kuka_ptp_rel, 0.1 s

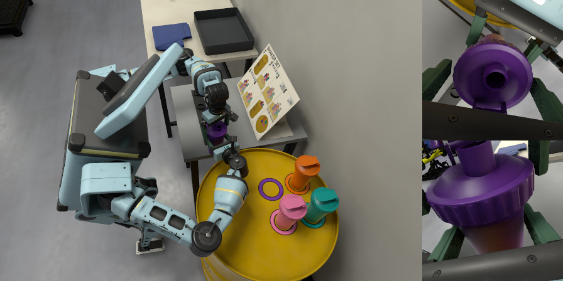R joints 101 40 -83 99 -28 46 -80, 468 -1 136, -23 95 -22, 97 24 0, 74. L joints 127 12 -79 91 -81 102 -163, 469 -1 192, 0 0 -100, -90 -44 0, 108. Torso joints 397. Base. Camera 289 -697 1078, 13 58 -80, 98 -21 1

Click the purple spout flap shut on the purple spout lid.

R: GRIP(64.3)
L: PTP_REL {A1 0.21, A2 -0.03, A3 0.17, A4 -0.05, A5 0.22, A6 0.20, A7 0.06}
